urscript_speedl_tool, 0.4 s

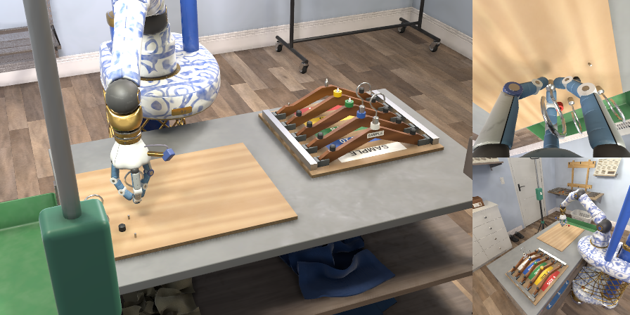R -251 850 1279, 1 100 0, -65 1 -76, 11, tips 0 -14 146, 11 7 146, -11 7 146. Base. Camera 921, -1 51 86, 100 2 0

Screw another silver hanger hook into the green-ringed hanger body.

speedl(in_tool([0.051, -0.218, -0.031, 0.00, 0.00, 0.00]), a=5)
rq_move(255)
set_thumb([0.000, 0.003, -0.001])
set_index([-0.002, -0.003, -0.001])
set_middle([0.004, -0.002, 0.001])
set_base([0.000, 0.000, 0.000])
